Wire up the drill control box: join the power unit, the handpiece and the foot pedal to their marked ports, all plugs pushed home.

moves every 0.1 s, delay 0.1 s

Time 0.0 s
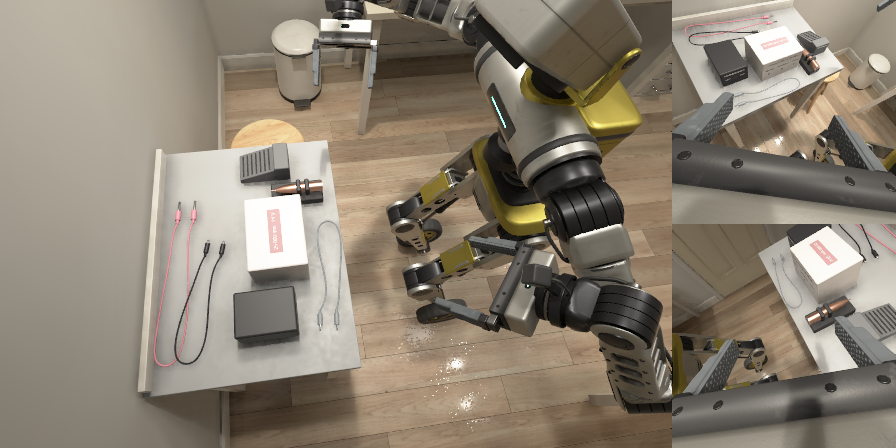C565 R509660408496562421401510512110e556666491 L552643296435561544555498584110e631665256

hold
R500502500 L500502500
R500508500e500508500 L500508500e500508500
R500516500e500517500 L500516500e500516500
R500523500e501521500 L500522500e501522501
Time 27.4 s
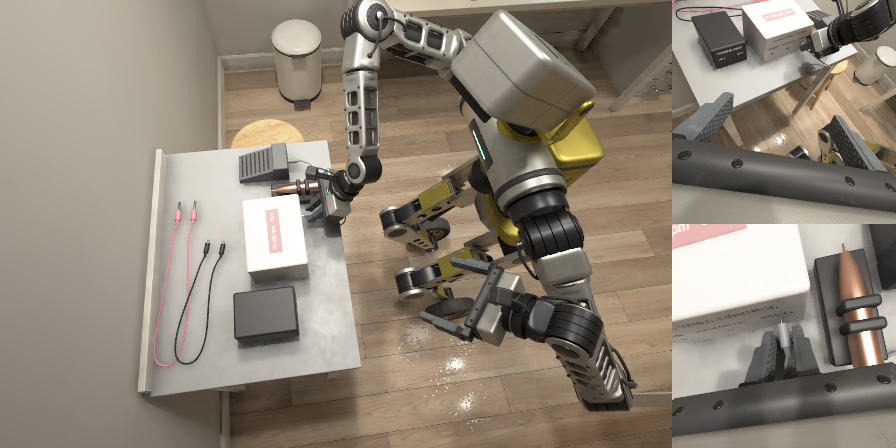C565 R490716356444583491482499598019e519630420 L552668296435561544555498584110e631690256

hold
hold
hold
hold
R494501499499500500500
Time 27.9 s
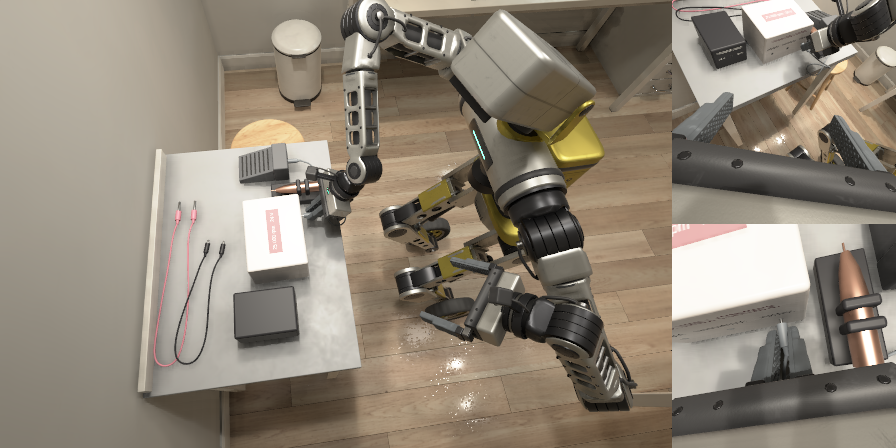C565 R490716356444583491482499598011e519630421 L552668296435561544555498584110e631690256

R490502498
R490502498
hold
R495502499
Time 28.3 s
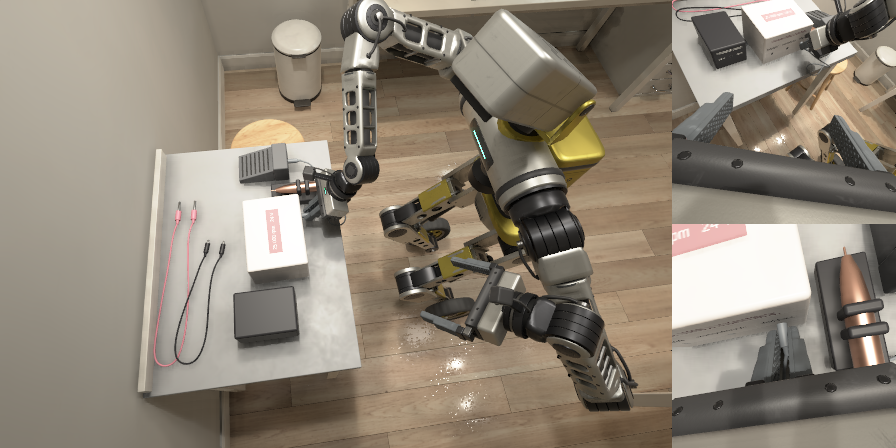C565 R488716356445583490483500598010e519631421 L552668297435561544555498584110e631690256

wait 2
R497501499
R498500499499499500517
R499500499
R500500500500500500500
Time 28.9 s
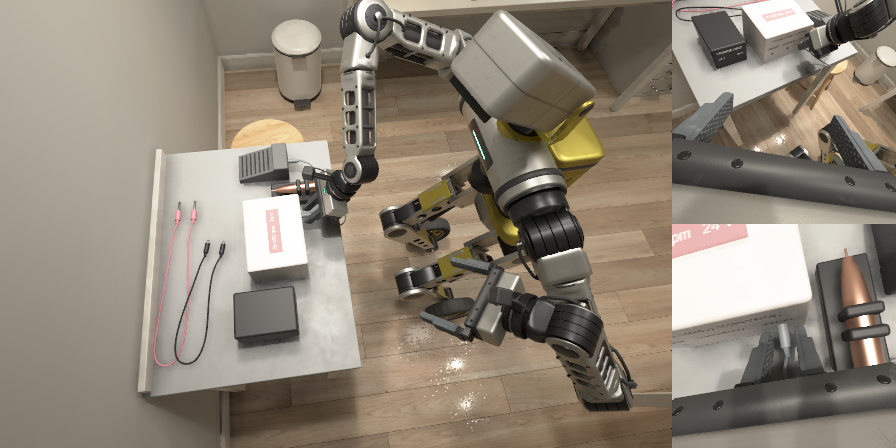C565 R488716355445583489482501598027e519631421 L552668296435561544555498584110e631690256

hold
R500498500
R503488500
R507478501
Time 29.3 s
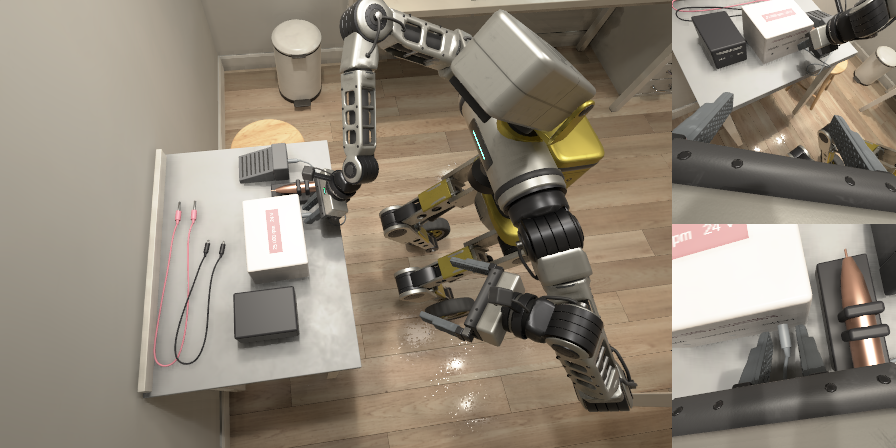C565 R489714356445583490482500598027e519629422 L552668296435561544555498584110e631690256

R507477502
R505482501
R503490500
Re503495499
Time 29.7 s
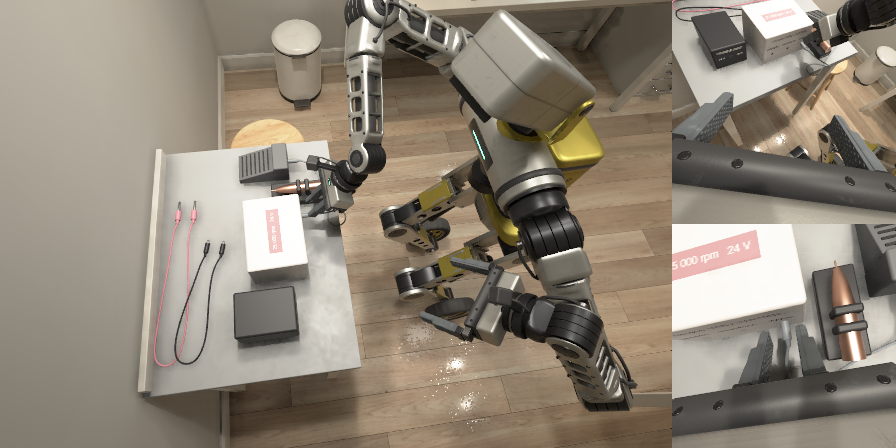C565 R491706356445583489482500598027e521625424 L552668296435561544555498584110e631690256

hold
hold
R500499500 L500499500
R500495500e500495500 L500495500e500494500
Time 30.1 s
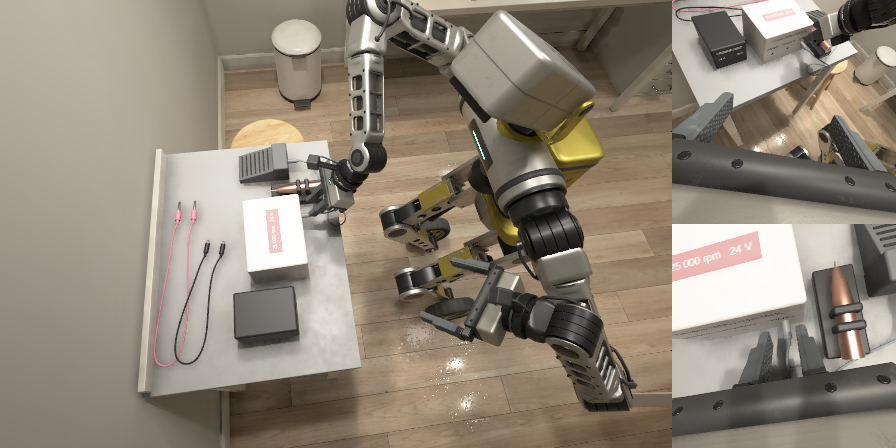C565 R491706356445583490482500598027e522624424 L552668296435561544555498584110e631690256

R500487500e500487500 L500487500e501487500
R500480500e500481501 L500481500e500481500
R500479500e500480501 L500479500e500480500
R500484500e499482499 L500483500e501483501
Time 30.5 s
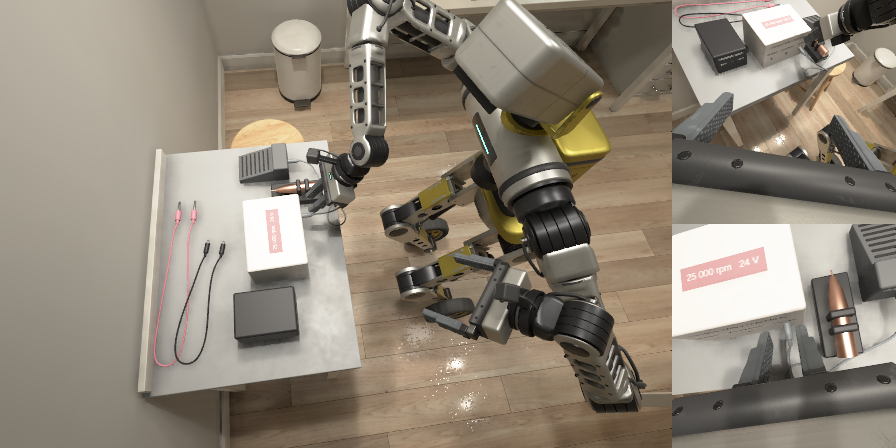C565 R491699356445583490482500598027e522617424 L552661296435561544555498584110e631682256

R500491500e499489499 L500491500e501490501
R500498500
hold
hold
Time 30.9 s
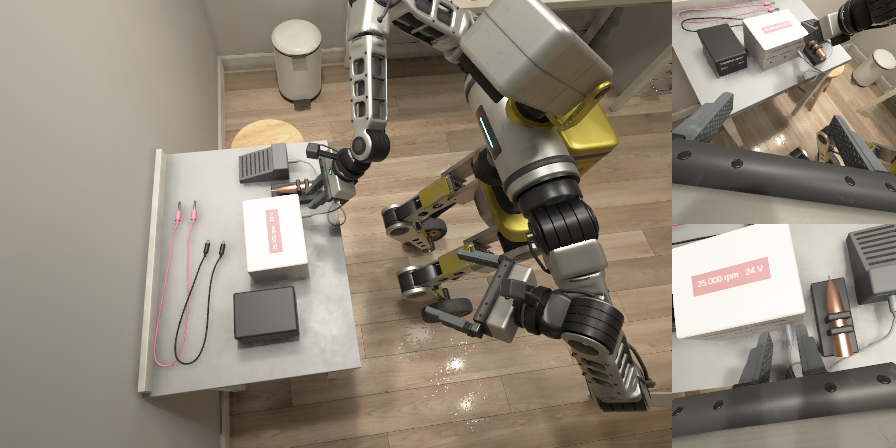C565 R491697356445583490482500598027e522614424 L552658296435561544555498584110e631680256

hold
R498499505500505501500
R496500510500510501500
R496501513500512501500
R496501513500512501500
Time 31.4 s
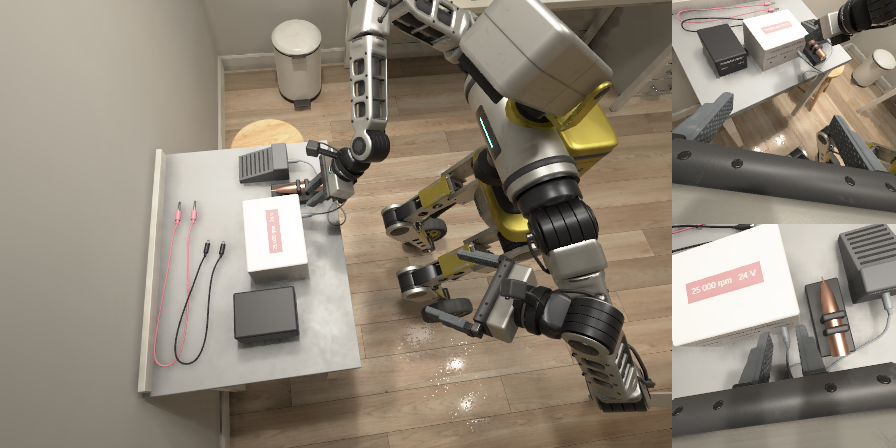C565 R490696359443582495492500600027e522614424 L552658296435561544555498584110e631680256

R495500515500514501500
R494500517500517501500
R494501519500518501500
R494501519501519502500
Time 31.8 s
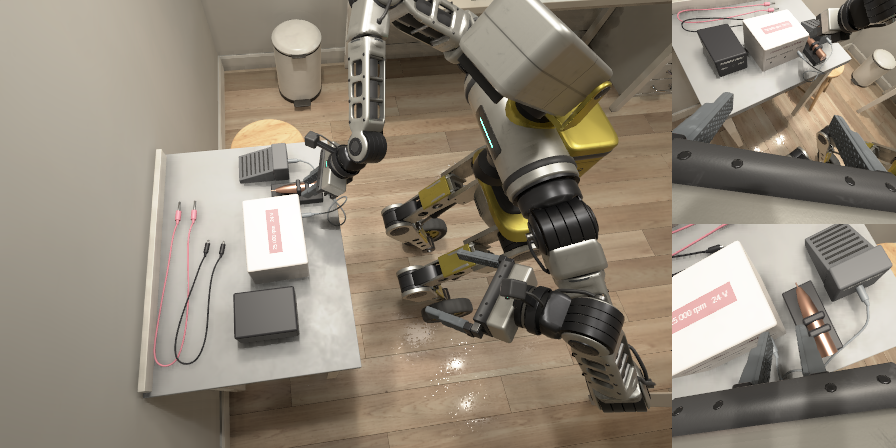C565 R487697366442581508515501599027e522614423 L552658296435561544555498584110e631680256

R494501520501519502500e501500494
R494501519501519501500e501500495
R494500520501519501500
R495500520501519501500
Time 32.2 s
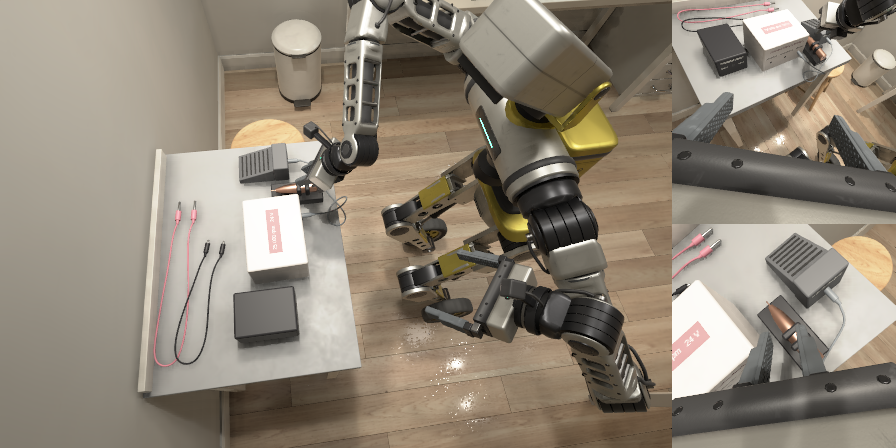C565 R485697374445580525542500591027e522615421 L552658296435561544555498584110e631680256

R495501519501519501500
R495501519501519501500
R496501519501519501500
R496501519501519501500
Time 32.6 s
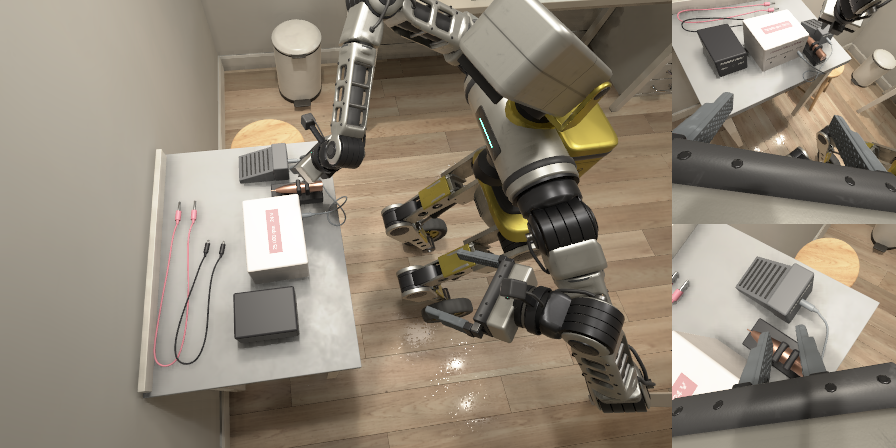C565 R482697383454578541567500574027e521617421 L552658296435561544555498584110e631680256

R496501519502519501500
R496501519502519501500e495509502
R496501518501518501500e493513506
R496500518501518501500e494512505
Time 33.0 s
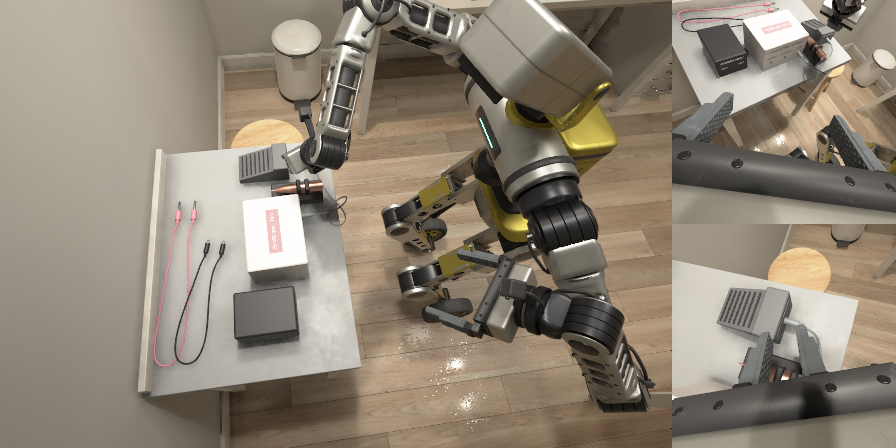C565 R480698391467577555585500552027e519621421 L552658296435561544555498584110e631680256

R496500519502519501500
R496501519502519501500
R496501518501519500500
R497501517501519500500
